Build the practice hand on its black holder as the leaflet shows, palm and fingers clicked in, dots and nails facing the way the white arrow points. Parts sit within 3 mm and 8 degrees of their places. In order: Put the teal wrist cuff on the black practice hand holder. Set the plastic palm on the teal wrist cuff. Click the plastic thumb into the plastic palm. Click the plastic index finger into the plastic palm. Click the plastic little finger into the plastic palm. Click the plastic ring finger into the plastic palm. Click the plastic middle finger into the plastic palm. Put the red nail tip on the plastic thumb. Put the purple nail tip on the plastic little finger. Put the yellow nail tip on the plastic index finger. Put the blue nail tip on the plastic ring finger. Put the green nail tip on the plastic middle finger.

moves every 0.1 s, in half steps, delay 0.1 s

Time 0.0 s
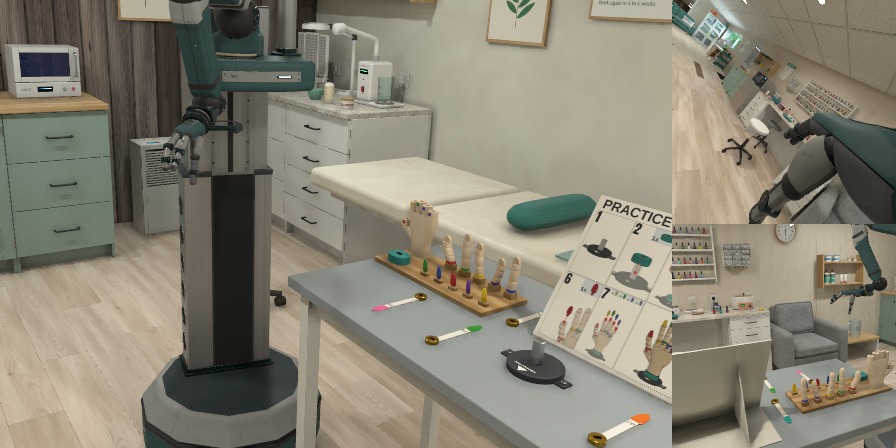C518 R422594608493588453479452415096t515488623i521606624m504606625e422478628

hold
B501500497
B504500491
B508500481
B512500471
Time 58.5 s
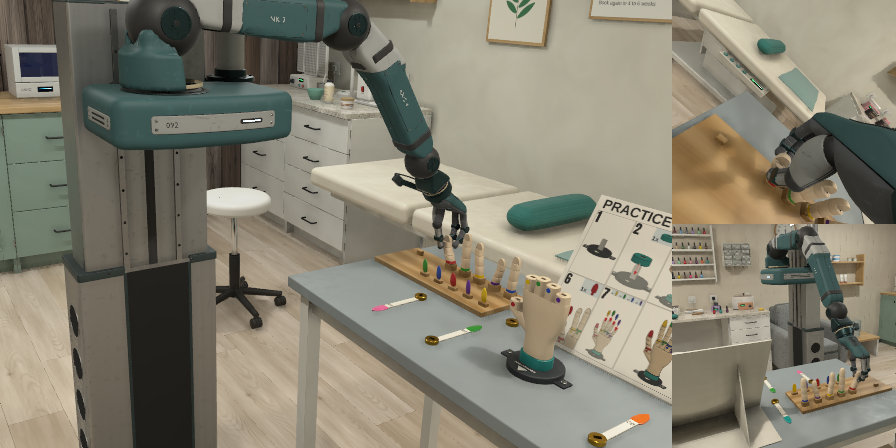C518 R573632621500600500582500557018t516531625i521565626m504564626e506510570

Ri500497499
Rt500502499i499496499
Rt500503499
Rt500504499i499496499
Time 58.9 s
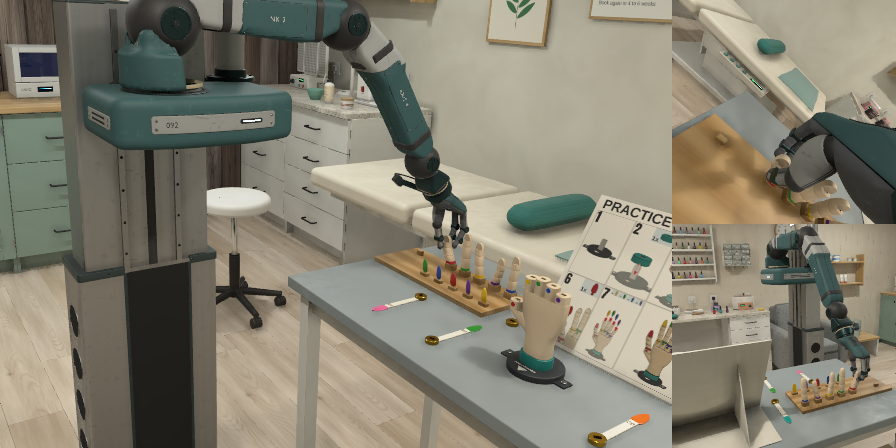C518 R573632621500600500582500557017t516530625i521562625m504562626e506510570

Rt500505499
Rt500506499i501497499
R500496500
R500482500
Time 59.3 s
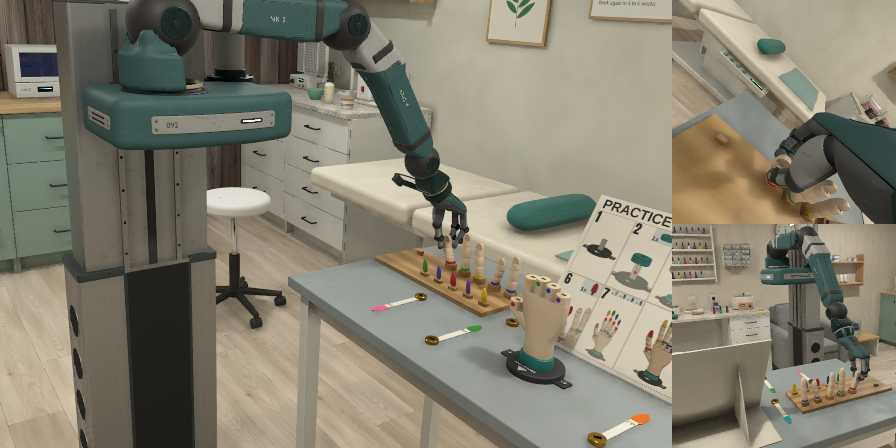C518 R573632621500600500582500557016t516531624i521562625m504562626e506510570

R498464498
R487442491
R477426486
R470416479
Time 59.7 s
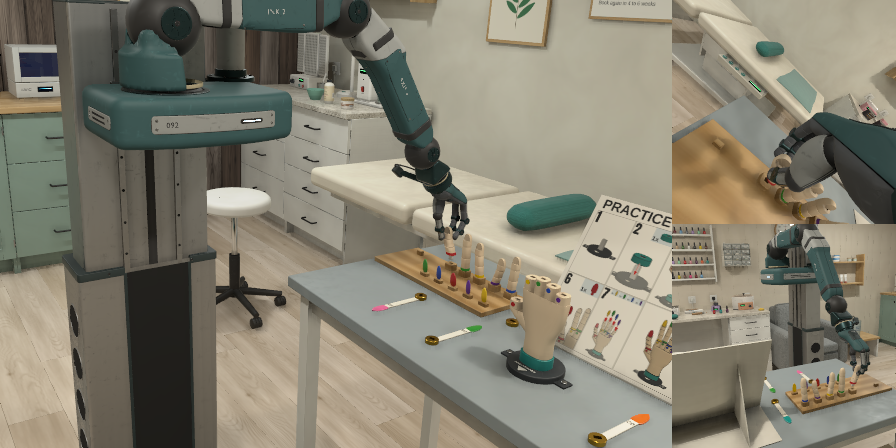C518 R572624620500600500582500557016t515532625i522562625m504563626e505502570

R462416474
R451424469
R439438462
R428458455
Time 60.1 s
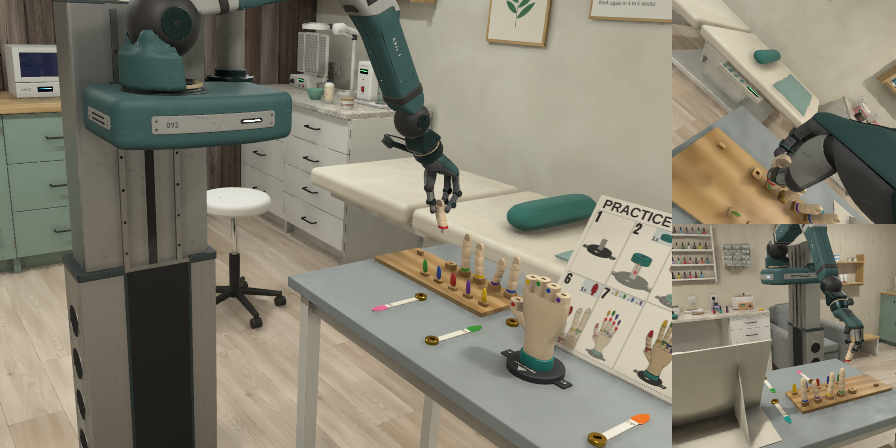C518 R564607615500600500582499557016t515532625i522562625m504563626e501481567

R422478454500498500500
R431492461
R451500471
R473502483
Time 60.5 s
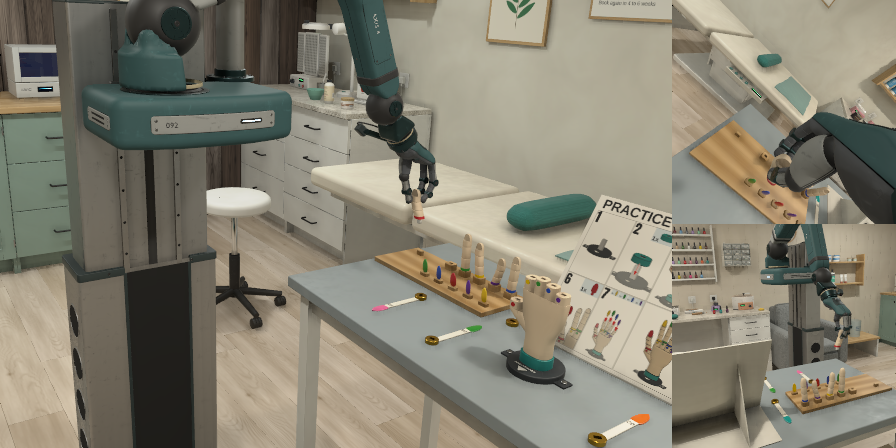C518 R549601606501600501582499558016t515532625i522562625m504563626e496469564

R490500495498500502500
hold
R500500500
hold
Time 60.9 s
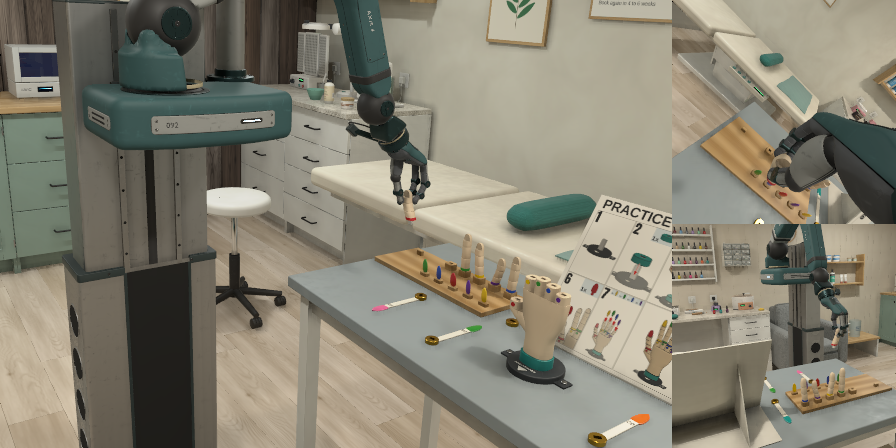C518 R545601604500600500582500558016t515532625i522562625m504563626e495467564

B506500500
B515500500
B527500499
B537500499
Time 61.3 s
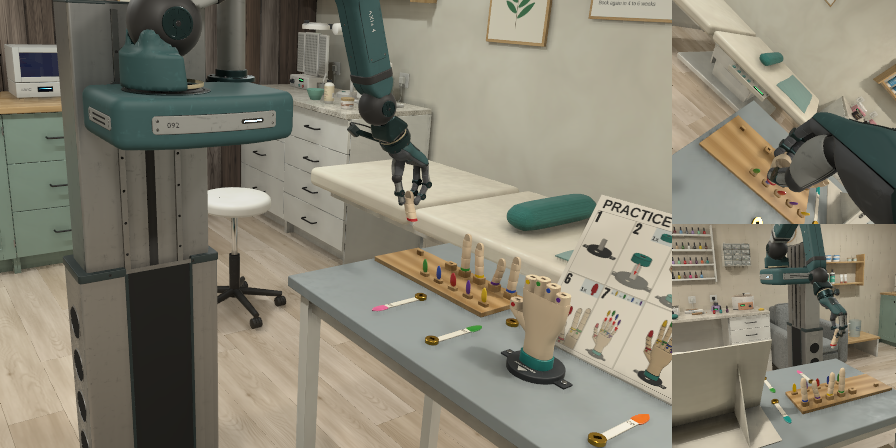C518 R547601602500600500582500558016t515532625i522562625m504563626e497467561

B546500499
B554500499
R498500500500500500500 B560500499
B564500499
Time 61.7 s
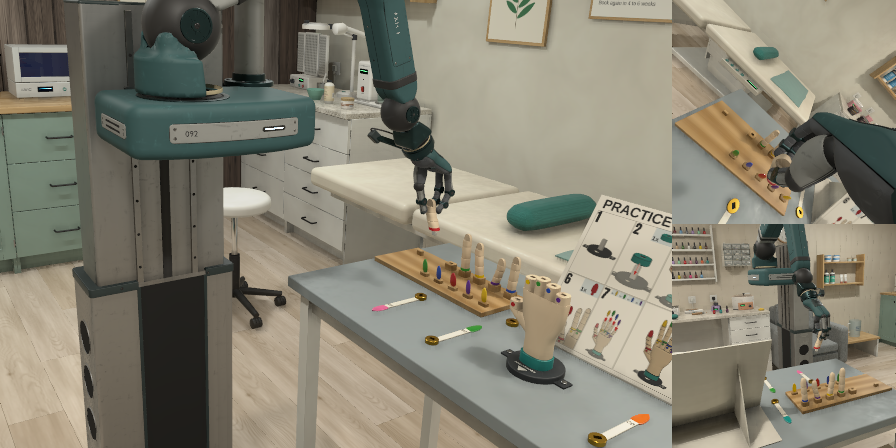C518 R558601585500600500582500557016t515532625i522562625m504563626e508467545

B566500499
B566500499
R500498500 B565500498
B561500498
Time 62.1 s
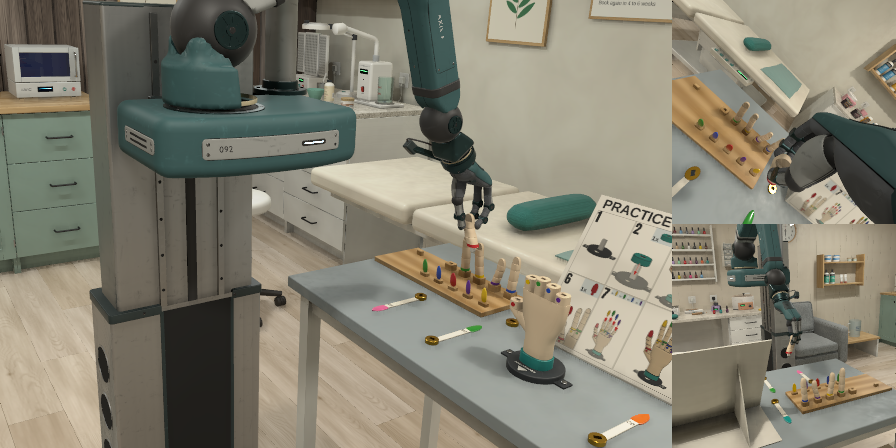C518 R574601562500600500582500557016t515532625i522562625m504563626e524467522

B556500499
B548500499
B539500499
B529500499
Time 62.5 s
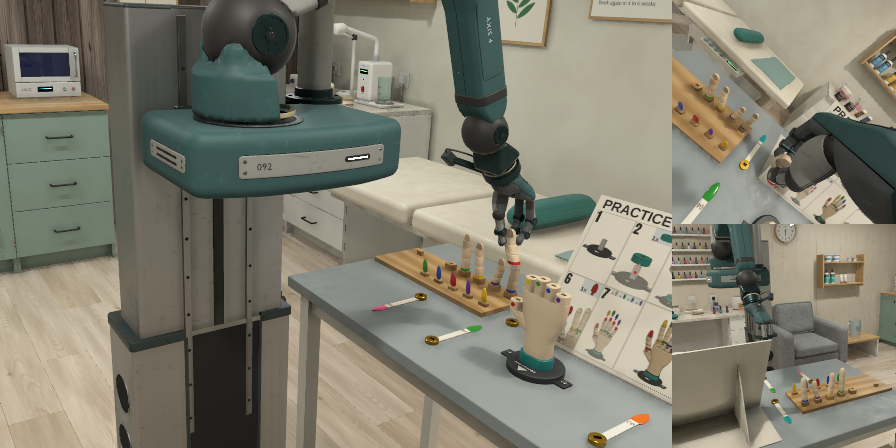C518 R588601541500600500582500557016t515532625i522562625m504563626e538467501

B518500500
B508500500
hold
hold
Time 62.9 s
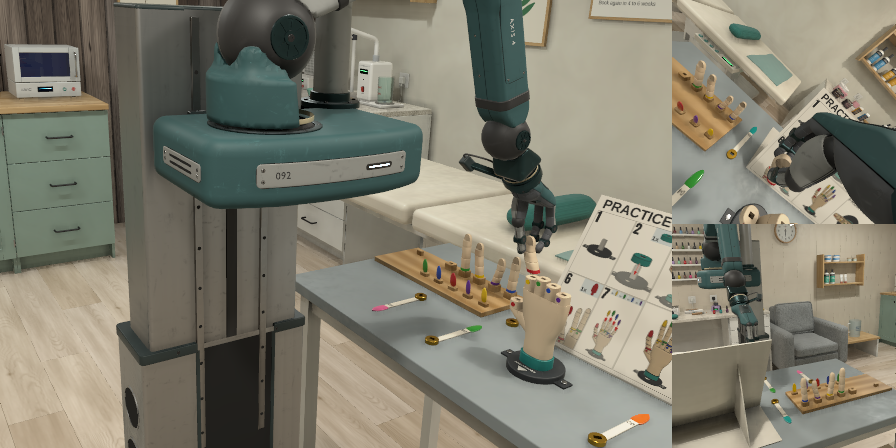C518 R593601533500600500582500557016t515532625i522562625m504563626e543467494

hold
hold
hold
hold
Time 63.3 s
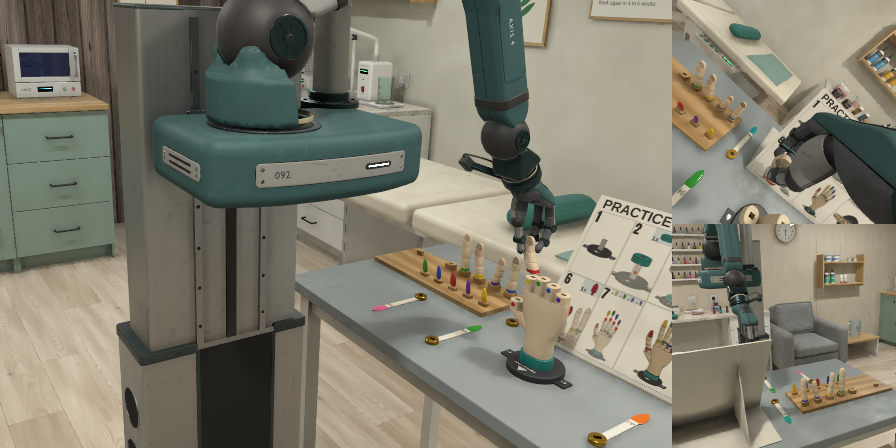C518 R593601533500600500582500557016t515532625i522562625m504563626e543467494

hold
hold
hold
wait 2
R487502487
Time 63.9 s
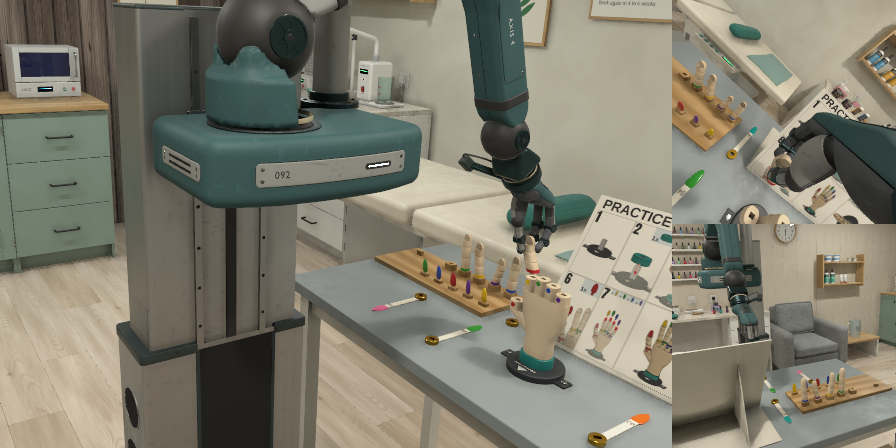C518 R593601534500600500582500557016t515532625i522562625m504563626e543467494

R475506471
R467506465
R469508467498500500500
R476514476
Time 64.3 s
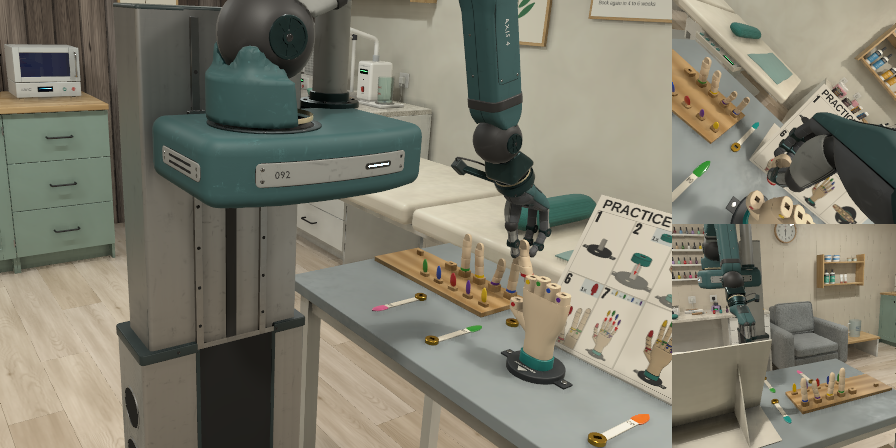C518 R589602529500600500582500557016t515532625i522562625m504563626e542466493

R485518485
R493520491
R498518496
R500518498
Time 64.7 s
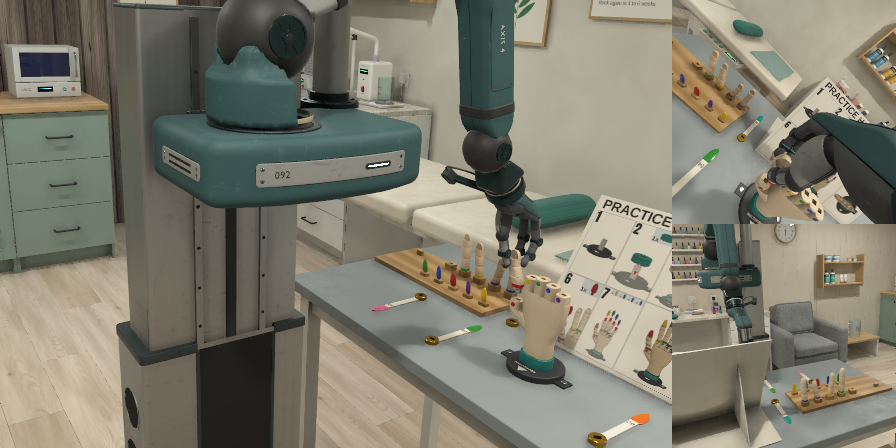C518 R585605525500600499582500557016t515532625i522562625m504563626e543468493

R498518500
R500512500
hold
hold
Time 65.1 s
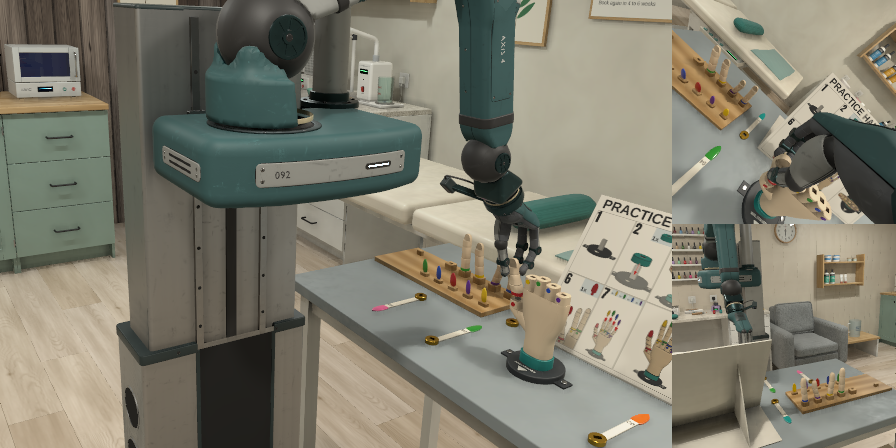C518 R585609525500600499582501557016t515532625i522562625m504563626e545471494

hold
hold
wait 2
Rt500509498i499495499m500496499
Rt501517494i499489496m500494497
